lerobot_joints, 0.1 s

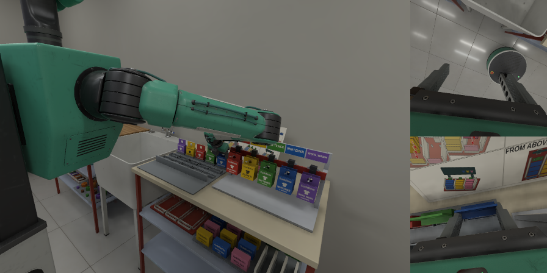R joints 72 52 -94 98 -139 61 77, 688 -326 74, 56 -14 -82, -24 -97 0, 61. L joints 110 90 -86 117 102 -112 29, 401 502 375, 0 0 -100, 0 -100 0, 110. Torso joints 736. Base. Camera -276 -592 481, 89 35 -28, 38 -92 6
{"right_j1.pos": 72.2, "right_j2.pos": 51.6, "right_j3.pos": -94.2, "right_j4.pos": 97.8, "right_j5.pos": -139.4, "right_j6.pos": 61.0, "right_j7.pos": 77.0, "right_grip.pos": 56, "left_j1.pos": 110.2, "left_j2.pos": 90.1, "left_j3.pos": -85.7, "left_j4.pos": 116.8, "left_j5.pos": 101.7, "left_j6.pos": -111.6, "left_j7.pos": 28.9, "left_grip.pos": 100, "t1.pos": 736.4, "forward.pos": 0.0, "left.pos": 0.0, "turn_left.pos": 0.0}

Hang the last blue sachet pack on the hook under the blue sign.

{"right_j1.pos": 74.3, "right_j2.pos": 53.0, "right_j3.pos": -93.2, "right_j4.pos": 100.9, "right_j5.pos": -137.5, "right_j6.pos": 63.7, "right_j7.pos": 76.1, "right_grip.pos": 54, "left_j1.pos": 110.1, "left_j2.pos": 90.2, "left_j3.pos": -85.8, "left_j4.pos": 116.9, "left_j5.pos": 101.6, "left_j6.pos": -111.4, "left_j7.pos": 28.9, "left_grip.pos": 100, "t1.pos": 737.6, "forward.pos": 0.0, "left.pos": 0.0, "turn_left.pos": 0.0}
